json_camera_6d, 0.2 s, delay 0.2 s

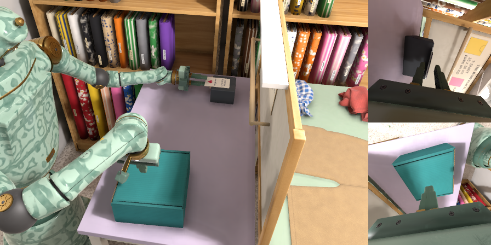R -117 130 932, 3 52 86, -99 -8 8, 0. L 96 -197 1532, 99 12 -11, 2 -75 -67, 24. Base. Camera 944, 0 -75 -66
{"right": {"position": [-0.117, 0.130, 0.932], "rotation": [-0.107, 0.853, -0.511, -0.994, -0.075, 0.083], "gripper": 0.000}, "left": {"position": [0.096, -0.197, 1.532], "rotation": [0.163, -0.654, 0.739, 0.020, -0.746, -0.665], "gripper": 0.024}, "base": [0.000, 0.000, 0.000]}

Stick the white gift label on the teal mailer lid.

{"right": {"position": [-0.117, 0.130, 0.931], "rotation": [-0.107, 0.853, -0.510, -0.994, -0.075, 0.084], "gripper": 0.000}, "left": {"position": [0.105, -0.196, 1.531], "rotation": [0.155, -0.657, 0.738, 0.008, -0.746, -0.666], "gripper": 0.020}, "base": [0.000, 0.000, 0.000]}
